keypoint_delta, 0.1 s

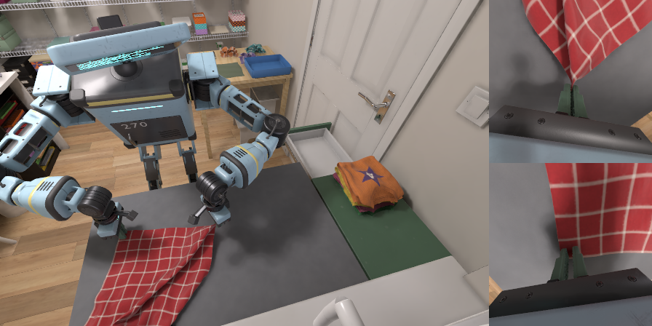R -441 775 377, 0 100 0, 20 0 -98, 10. L -93 727 396, 0 100 0, -58 0 82, 3. Base. Camera 1553, 0 73 69, 100 0 0

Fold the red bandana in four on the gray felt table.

R500492498499500520503500480 L500500500497500504503500496 B500500500
